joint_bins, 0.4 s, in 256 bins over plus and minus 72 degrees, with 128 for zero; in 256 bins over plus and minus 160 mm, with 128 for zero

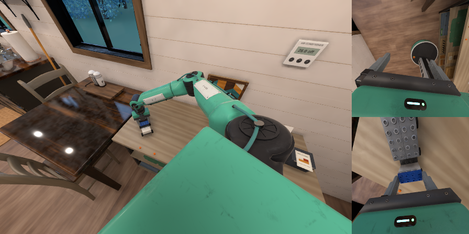R joints 74 38 -102 74 -97 66 62, 659 -284 109, -1 -1 -100, -39 -92 1, 63. L joints 144 78 -122 129 111 -100 50, 391 373 500, 0 0 -100, 0 -100 0, 110. Torso joints 771. Base. Head -46 49. Camera 110 -56 796, 46 -47 -75, -72 -70 0

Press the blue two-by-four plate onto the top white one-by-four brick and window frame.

126 126 128 124 128 126 126 114 128 127 128 128 128 128 128 255 128 128 128 128 128 128
